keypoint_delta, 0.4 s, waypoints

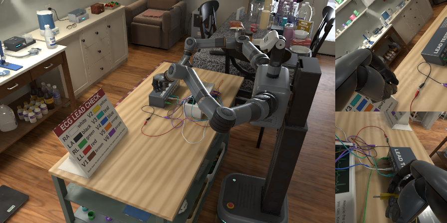R 128 974 1841, 28 95 -16, -84 15 -52, 0, tips 15 34 108, 24 53 109, 6 45 63, -14 43 56. L -37 834 1415, -13 98 15, 65 20 -73, 0, tips 16 -41 122, 24 -52 125, 6 -51 125, -13 -51 121. Base. Camera 1129, 0 57 82, 100 0 0

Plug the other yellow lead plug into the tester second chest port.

R477501453504498560519501546t505516492i499485489m500500500r500500500 L500500499500501501500501501t501499499i500501500m500501499r500500500 B500500500
